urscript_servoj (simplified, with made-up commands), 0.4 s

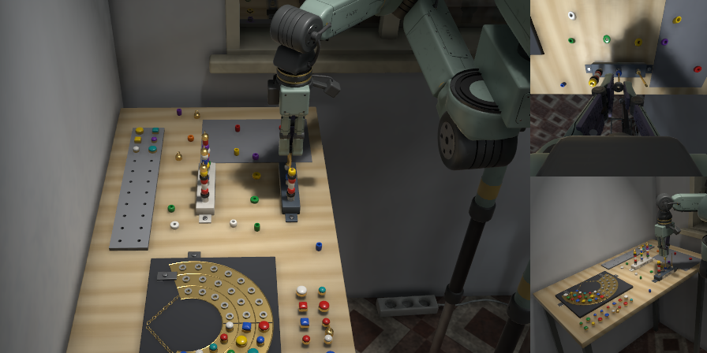R joints 84 108 -68 128 -62 95 -131, 553 -84 928, 0 0 -100, 0 -100 0, 15. Torso joints 582. Camera 652 953 1731, -4 -76 -65, -100 3 2
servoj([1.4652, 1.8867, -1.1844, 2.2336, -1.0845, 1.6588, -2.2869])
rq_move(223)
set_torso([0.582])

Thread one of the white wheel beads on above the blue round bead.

servoj([1.4664, 1.8437, -1.2596, 2.2842, -1.1634, 1.6133, -2.2741])
rq_move(255)
